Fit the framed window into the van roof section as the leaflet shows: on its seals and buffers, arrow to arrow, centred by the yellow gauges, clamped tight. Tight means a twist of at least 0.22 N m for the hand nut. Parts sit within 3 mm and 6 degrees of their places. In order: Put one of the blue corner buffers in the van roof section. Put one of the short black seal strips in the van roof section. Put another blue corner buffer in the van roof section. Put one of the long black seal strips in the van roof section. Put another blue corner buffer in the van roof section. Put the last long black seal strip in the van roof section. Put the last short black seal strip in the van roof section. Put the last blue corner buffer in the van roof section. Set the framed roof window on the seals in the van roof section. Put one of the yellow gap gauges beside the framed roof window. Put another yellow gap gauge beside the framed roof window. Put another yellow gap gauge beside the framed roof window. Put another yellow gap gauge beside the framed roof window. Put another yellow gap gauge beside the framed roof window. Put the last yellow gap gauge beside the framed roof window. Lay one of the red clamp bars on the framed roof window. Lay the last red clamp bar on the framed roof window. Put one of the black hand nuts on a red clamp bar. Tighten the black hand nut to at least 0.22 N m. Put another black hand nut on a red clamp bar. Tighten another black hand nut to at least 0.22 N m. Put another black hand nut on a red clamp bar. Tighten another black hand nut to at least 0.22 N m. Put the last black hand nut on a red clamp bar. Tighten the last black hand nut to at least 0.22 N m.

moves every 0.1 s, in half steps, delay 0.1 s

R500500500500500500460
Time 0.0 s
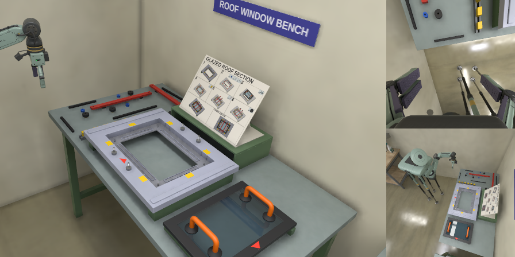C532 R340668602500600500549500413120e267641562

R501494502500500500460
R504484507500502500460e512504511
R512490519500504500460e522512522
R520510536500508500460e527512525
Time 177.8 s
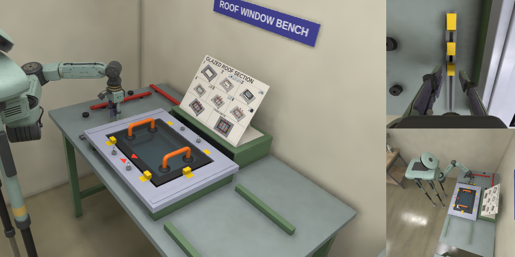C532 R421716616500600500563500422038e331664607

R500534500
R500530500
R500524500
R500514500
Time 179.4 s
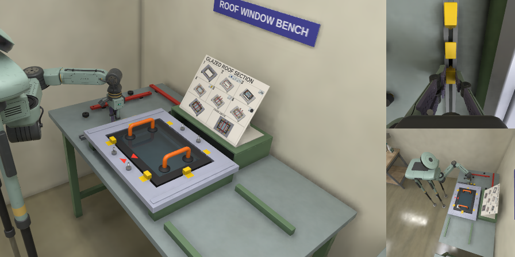C532 R421724616500600500563500422019e331669608

hold
R500484500
R500466498e505474497
R505444495
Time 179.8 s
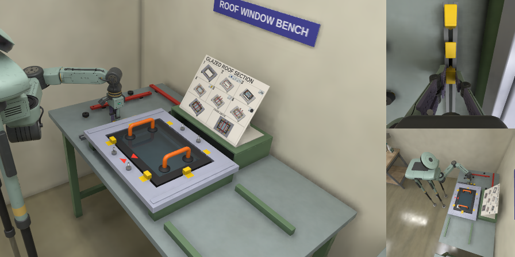C532 R421719616500600500563500422019e331666608

R511424490
R521410480
R532408469e538446497
R543418457
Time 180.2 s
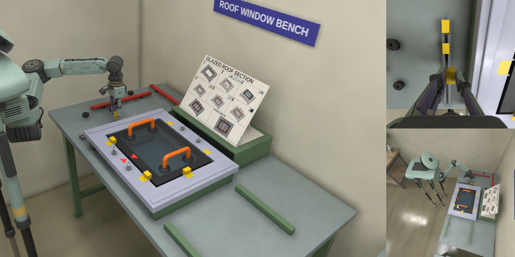C532 R425702612500600500563500422019e336656607

R552434447
R562462439
R570482430e573474497
R567498434500498500500e569478494
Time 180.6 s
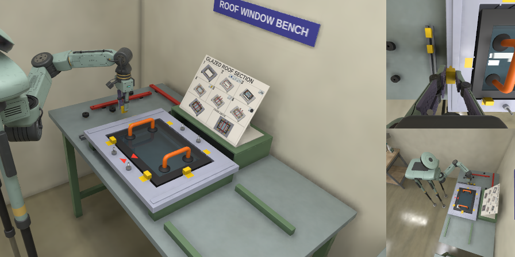C532 R438692599500600500563500422019e350649607

R557508442
R537526464
R521538482
R508536492
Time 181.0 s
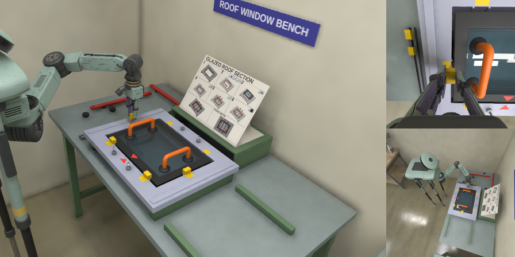C532 R448697590499600500563500423019e360650607

R502524499
R500512500
hold
hold
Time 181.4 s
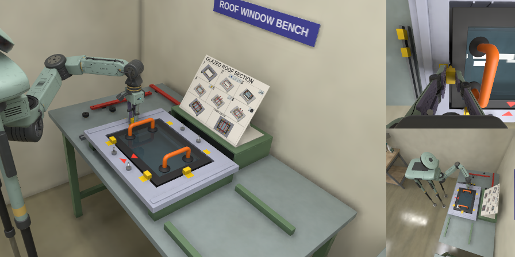C532 R448700590500600500563500423019e360652607

hold
R498502501
R498506501
R500510502500502500500
R500512500
R500510500
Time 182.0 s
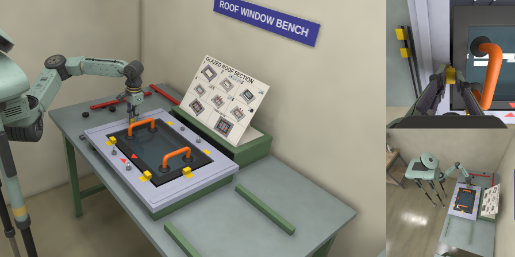C532 R448702590500600500563500422019e360653608

R500510500
R500512498
R502512499e500498500
R502510499
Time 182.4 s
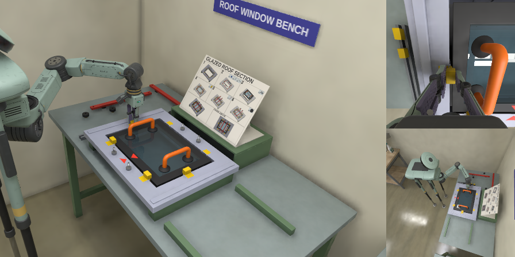C532 R448704590500600500563500422019e360653608

R500510500
R500512500
R500510500
hold
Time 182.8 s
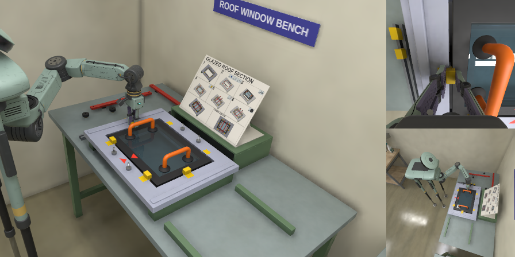C532 R448706590500600500563500422019e360654608

hold
R500504500500500500512
R500502500
R500490500
R500474502
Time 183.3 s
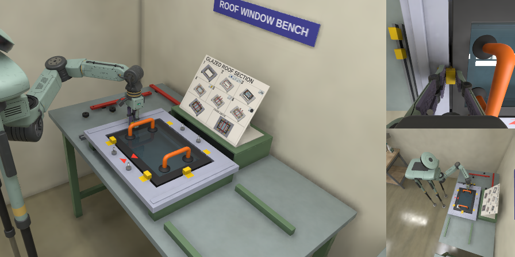C532 R448706590500600500563500422032e360654608

R496458507
R491452519
R479460544e474484496
R467478570e461494499
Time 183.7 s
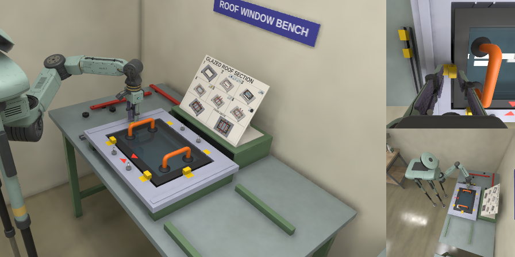C532 R447697593500600500562500422031e357650607

R461496585e456510504
R458510589e458514504
R461522587e458520504
R462530581e466524504
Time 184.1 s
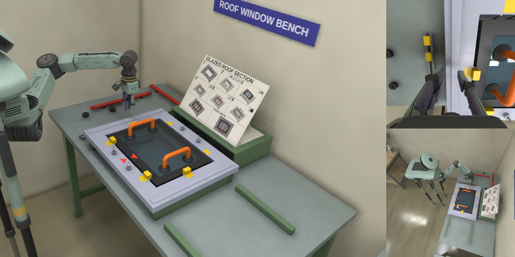C532 R438697611500600500562500422031e348653608

R471542561e474524504
R479552544
R487552528
R494546515
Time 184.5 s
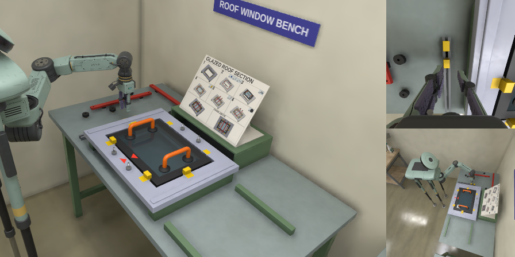C532 R431708624500600500563500422031e343660609

R499532506
R500520502500498500506
R500510502
hold
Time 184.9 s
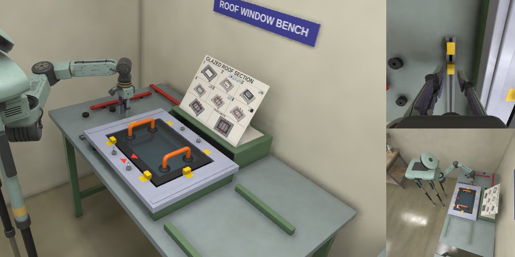C532 R431713625500600500563500423035e343663609

hold
hold
hold
R500512498
R500524498
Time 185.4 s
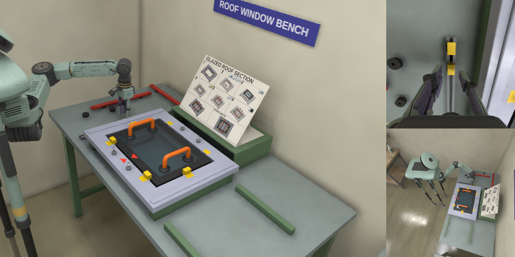C532 R431714625500600500563500422037e343663610

R500532498e496510501
R500532498502498500500
R500528500
R500524500
